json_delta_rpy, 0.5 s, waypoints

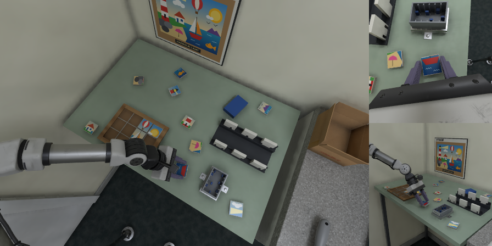R 619 -124 881, 5 -59 -81, -100 -10 0, 47. Base. Camera 553 -167 1561, 34 12 -93, 31 -95 -1

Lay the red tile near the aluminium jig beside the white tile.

{"arm": {"position": {"x": 10.4, "y": 93.9, "z": 31.2}, "rotation": {"roll": 0.0, "pitch": 0.0, "yaw": 31.0}, "grip": 0.32}, "base": {"forward": 0.1, "left": -0.1, "turn_left": 0.0}}
